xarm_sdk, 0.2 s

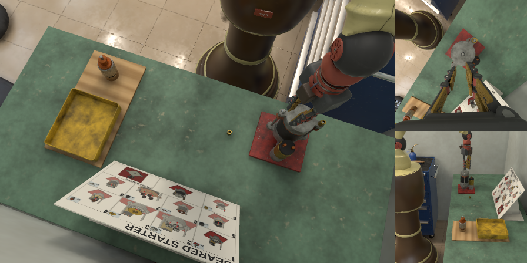R 578 118 1086, 1 -1 -100, 82 57 0, 26. Base. Camera 871 -75 1741, -27 -5 -96, -23 97 1
arm.set_servo_cartesian([578.3, 118.1, 1085.6, -180.0, 0.6, 124.6])
arm.set_gripper_position(166)
base.move(0.0, 0.0, 0.0)

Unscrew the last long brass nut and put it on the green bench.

arm.set_servo_cartesian([574.2, 151.8, 1081.9, -180.3, 0.3, 96.6])
base.move(0.2, 0.0, 0.0)
